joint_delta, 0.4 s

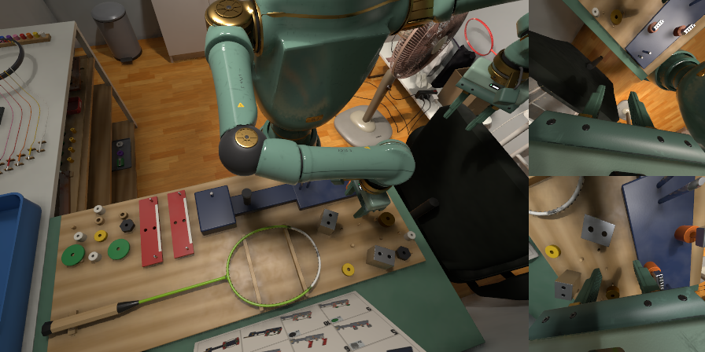R joints 95 14 -96 94 -127 101 144, 469 -12 107, -1 -1 -100, -100 8 1, 56. L joints 142 51 -113 122 149 -104 38, 402 218 302, 0 1 -100, -87 -50 -1, 42. Torso joints 266. Base. Camera 658 -339 733, -46 16 -87, 28 96 3

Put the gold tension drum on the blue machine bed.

R463314501228497472478500 L500500500500500500500500 B500500500
